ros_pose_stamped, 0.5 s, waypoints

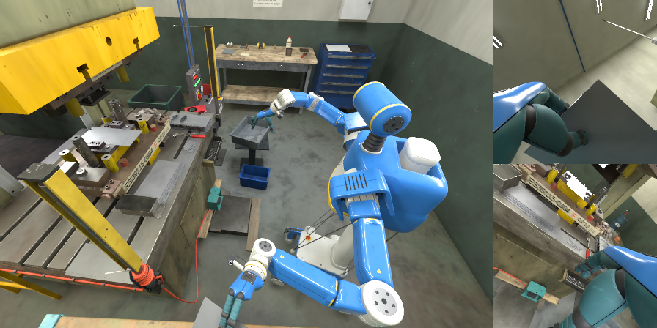R 564 -142 670, -1 0 -100, 100 0 -1, 96, tips 15 -12 123, 21 106 124, 4 106 125. L 359 750 748, 2 97 -26, -1 -26 -97, 0, tips 15 -38 124, 21 -49 125, 4 -51 125. Base. Camera 290 795 1336, 26 -67 -70, -93 -37 0
right_pose: {position: {x: 0.5636, y: -0.1424, z: 0.6701}, orientation: {x: -0.707, y: -0.707, z: 0.003, w: 0.001}}
right_gripper: {position: 0.0960}
right_thumb: {thumb_x: 0.0150, thumb_y: -0.0120, thumb_z: 0.1231}
right_index: {index_x: 0.0212, index_y: 0.1056, index_z: 0.1243}
right_middle: {middle_x: 0.0040, middle_y: 0.1063, middle_z: 0.1253}
left_pose: {position: {x: 0.3586, y: 0.7496, z: 0.7477}, orientation: {x: -0.794, y: 0.009, z: -0.006, w: 0.608}}
left_gripper: {position: 0.0000}
left_thumb: {thumb_x: 0.0154, thumb_y: -0.0383, thumb_z: 0.1238}
left_index: {index_x: 0.0213, index_y: -0.0490, index_z: 0.1247}
left_middle: {middle_x: 0.0044, middle_y: -0.0515, middle_z: 0.1253}
base: {forward: 0.0000, left: 0.0000, turn_left: 0.000}

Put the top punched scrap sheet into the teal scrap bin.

right_pose: {position: {x: 0.5629, y: -0.1406, z: 0.6701}, orientation: {x: -0.707, y: -0.707, z: 0.002, w: 0.002}}
left_pose: {position: {x: 0.3560, y: 0.7507, z: 0.7477}, orientation: {x: -0.791, y: 0.010, z: -0.004, w: 0.612}}
left_gripper: {position: 0.0006}
left_thumb: {thumb_x: 0.0236, thumb_y: -0.0714, thumb_z: 0.1068}
left_index: {index_x: 0.0186, index_y: -0.0265, index_z: 0.1120}
left_middle: {middle_x: 0.0051, middle_y: -0.0377, middle_z: 0.1166}
base: {forward: 0.0202, left: 0.1352, turn_left: 0.233}
